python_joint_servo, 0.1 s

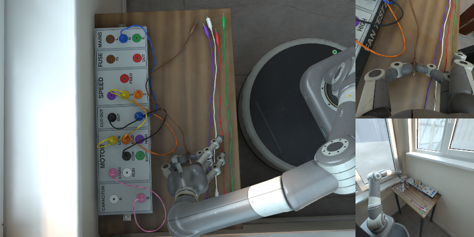R joints -38 41 -40 84 -38 100 162, 580 -23 21, -30 -54 -79, -95 23 21, 4, tips 0 -16 157, 30 103 173, 0 11 160, -30 94 176. Torso joints 506. Base. Camera 614 12 1373, -4 -11 -99, -90 43 -1
arm.servo_j([-0.663, 0.716, -0.696, 1.469, -0.665, 1.747, 2.826])
arm.gripper.move(0.004)
arm.move_thumb(0.000, -0.016, 0.157)
arm.move_index(0.030, 0.103, 0.173)
arm.move_middle(0.000, 0.011, 0.160)
arm.move_ring(-0.030, 0.094, 0.176)
torso.move(0.506)
base.move(0.000, 0.000, 0.000)

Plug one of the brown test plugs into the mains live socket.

arm.servo_j([-0.661, 0.717, -0.693, 1.479, -0.653, 1.727, 2.837])
arm.gripper.move(0.000)
arm.move_thumb(0.000, -0.015, 0.157)
arm.move_index(0.030, 0.104, 0.173)
arm.move_middle(0.000, 0.010, 0.159)
